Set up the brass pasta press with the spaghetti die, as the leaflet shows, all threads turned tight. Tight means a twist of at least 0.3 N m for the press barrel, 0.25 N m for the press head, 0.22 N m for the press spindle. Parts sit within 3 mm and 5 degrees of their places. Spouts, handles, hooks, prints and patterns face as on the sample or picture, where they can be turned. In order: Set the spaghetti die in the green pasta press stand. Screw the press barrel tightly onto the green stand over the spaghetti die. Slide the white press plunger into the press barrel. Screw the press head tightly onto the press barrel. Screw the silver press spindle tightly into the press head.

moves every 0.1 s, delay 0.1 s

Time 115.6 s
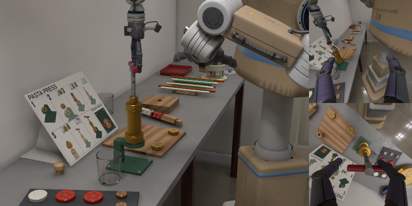C518 R482578589500600501518501402090t500446646i500552647e519494628 L531557504516538591598506481126t500575646i500426647e573540430

R471500507
R475500519i500501499
R485499529
R497500533
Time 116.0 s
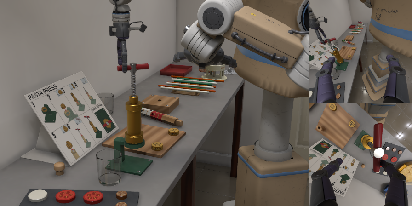C518 R471578595500600500519500402093t500446646i500556646e518497626 L530557504516538591598506481126t500575646i500426647e573540430

R510500532
R521499527i500498500
R529499517i500497500
R533500505
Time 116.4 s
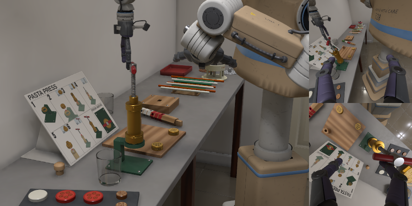C518 R478579606499600500518500402093t500446646i500555646e520494641 L531557505516538591598506481126t500575646i500426647e573540430

R531500491i500498501
R525500479500500499500
R514500471
R502500469
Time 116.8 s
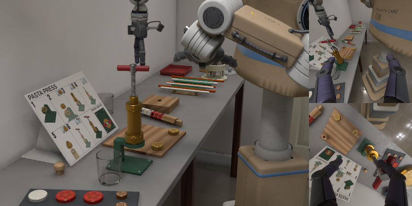C518 R488579598499600500518500402089t500446646i500552647e520494640 L531557505516538591598506481126t500575646i500426647e573540430

R490500472i500502500
R480500479
R473500492i500503499
R470499504
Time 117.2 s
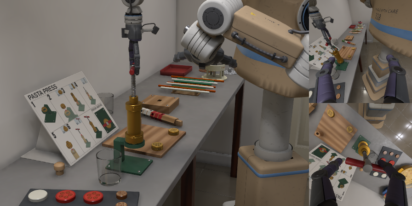C518 R479580588501600500518500402090t500446646i500553647e518496626 L531557504516538591598506481126t500575646i500426647e573540430

R474500516
R481500526e499502500
R493500532
R506499533
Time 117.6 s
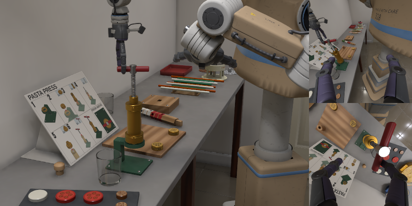C518 R471580598500600500519500402094t500446646i500556646e517497628 L530557504516538591598506481126t500575646i500426647e573540430

R518499528i500498501
R527499521i500497501
R532500508i500496501
R533500495
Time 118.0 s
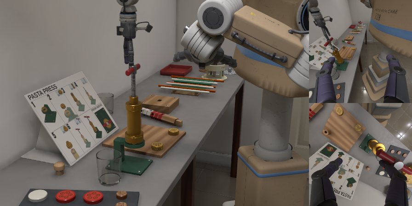C518 R481580606499600500518500402091t500446646i500554647e520494643 L531557505516538591598506481126t500575646i500426647e573540430

R527500482
R518500476
R510500483
Ri500502500
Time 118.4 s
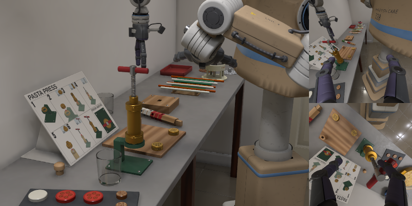C518 R488581598499600500518500402089t500446646i500552647e520494641 L531557505516538591598506481126t500575646i500426647e573540430

hold
R502499502i500502499
R501499499i500502499
R496499488
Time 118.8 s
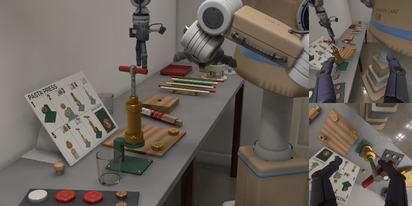C518 R489581597500600500518500402090t500446646i500553647e519494640 L531557505516538591598506481126t500575646i500426647e573540430

R490499477i500501500
R481500477
R474500484i500502500
R471499499
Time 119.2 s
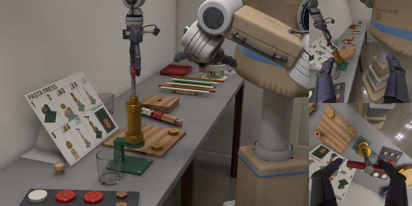C518 R480581588501600500518500402091t500446646i500553647e517497627 L531557504516538591598506481126t500575646i500426647e573540430

R472499512
R479500524
R489500531e499500510
R499500529i500499500e501496518
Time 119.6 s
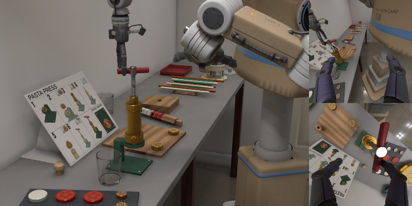C518 R471581595500600500519500402093t500446646i500556646e517499625 L530557504516538591598506481126t500575646i500426647e573540430

R505499523i500498501
R508499515
R508499510i500497501
R505499505i500496500
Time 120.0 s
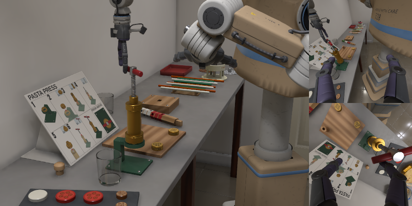C518 R473581603500600500518500402093t500446646i500556647e518496635 L531557504516538591598506481126t500575646i500426647e573540430

hold
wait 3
R502499502
R502499503
R502500504i500500499
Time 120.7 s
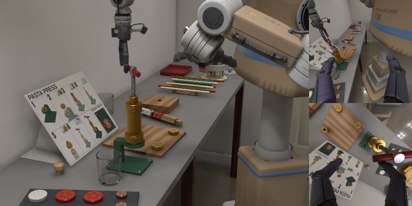C518 R473582604500600500518500402091t500446646i500553647e518496635 L531557504516538591598506481126t500575646i500426647e573540430

R502500504i500499500
Ri500499500
Ri500500501
hold
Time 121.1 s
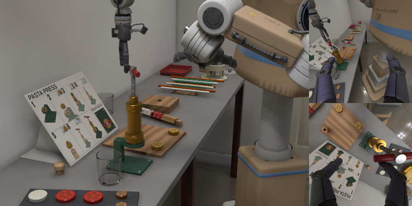C518 R473582604500600500518500402092t500446646i500554647e518496636 L531557504516538591598506481126t500575646i500426647e573540430

R502499502
R504499503i500499500
R506499504
R507499505i500498500
R507499505
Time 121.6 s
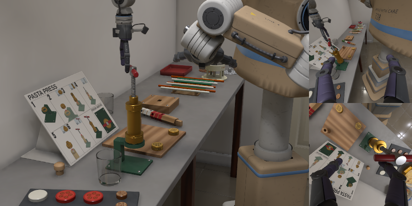C518 R474582605500600500518500402092t500446646i500554647e518496638 L531557504516538591598506481126t500575646i500426647e573540430

R506499505
R506500504
R507500503
R508499503
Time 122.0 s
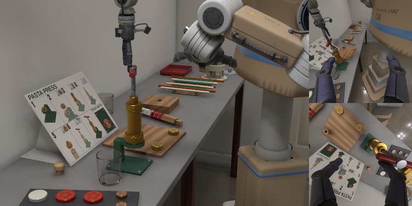C518 R476582606500600500518500402091t500446646i500554647e519496640 L531557504516538591598506481126t500575646i500426647e573540430

R507499503
R507499503
R508499502
R508499501
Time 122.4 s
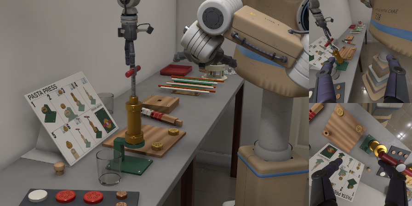C518 R479582607500600500518500402090t500446646i500553647e519495643 L530557504516538591598506481126t500575646i500426647e573540430

R508499501
R509499501
R509499500i500501500
R510499500
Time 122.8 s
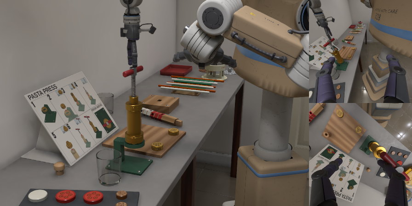C518 R481582607500600500517500402089t500446646i500551647e520495644 L530557505516538591598506481126t500575646i500426647e573540430

R510500499i500503499
R509500498i500504499
R509500498i500505499
R510500497i500507499
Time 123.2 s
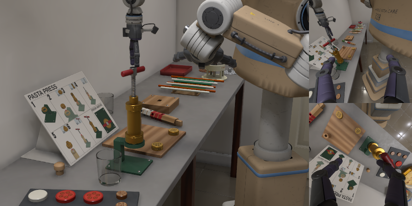C518 R482582606499600500516500401086t500446646i500548647e520495645 L530557505516538591598506481126t500575646i500426647e574540430

R502499502500499500500i500509499
Ri500511499
R503499501i500510499
hold
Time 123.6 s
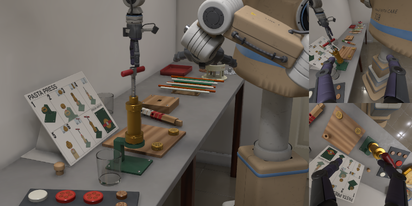C518 R482582607499600499516500401089t500446646i500552646e520495646 L531557505516538591598506481126t500575646i500426647e574540430

Ri500509499
hold
R502498500501498499500
R499494500
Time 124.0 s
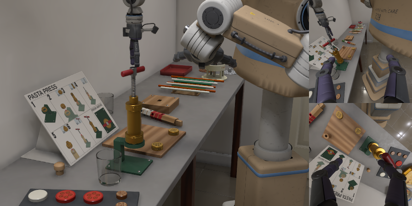C518 R482582608500600500517500401091t500446646i500554647e520495645 L530557505516538591598506481126t500575646i500426647e573540430

R497486500500498501500i500508499
R498476500499499504500
R501473501498500508500i500501500
R503477502497500513500i500495501
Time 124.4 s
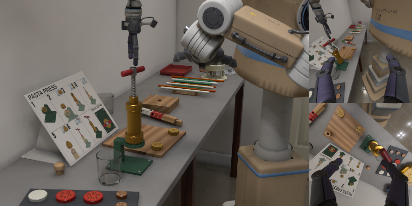C518 R481573607494600499518500402098t500446646i500561646e523491647 L531557504516538591598506481126t500575646i500426647e573540430

R503482503496500515500i500493501
R502484502496500515500
R502486501497500512500
R502489500498500507500
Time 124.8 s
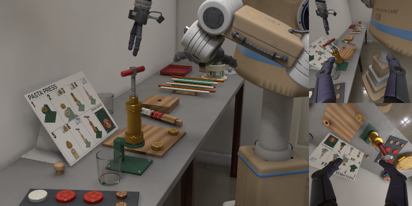C518 R481566608473596494518499402092t500446646i500554647e528488657 L531557505516538591598506481126t500575646i500426647e573540430

R501493500499500503500
R501496501
hold
R502499501
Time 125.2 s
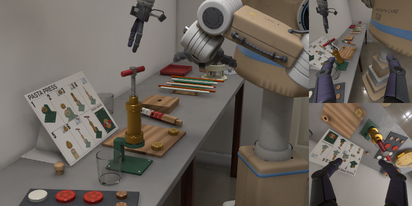C518 R481564607470595493518499402092t500446646i500554647e529487658 L531557505516538591598506481126t500575646i500426647e573540430

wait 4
R501499500
hold
R501499500
hold
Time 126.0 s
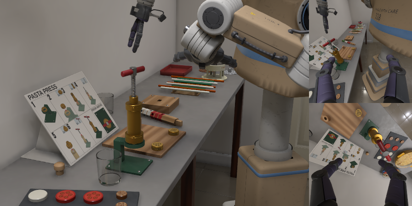C518 R481565607470595493518499402092t500446646i500554647e529487657 L531557505516538591598506481126t500575646i500426647e573540430

hold
hold
hold
hold
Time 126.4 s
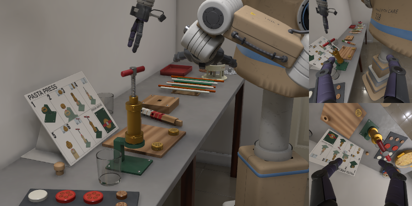C518 R481565607470595493518499402092t500446646i500554647e529487657 L531557505516538591598506481126t500575646i500426647e573540430

hold
hold
hold
hold
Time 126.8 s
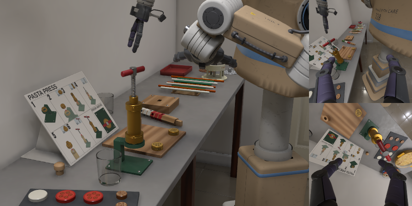C518 R481565607470595493518499402092t500446646i500554647e529487657 L531557505516538591598506481126t500575646i500426647e573540430

done
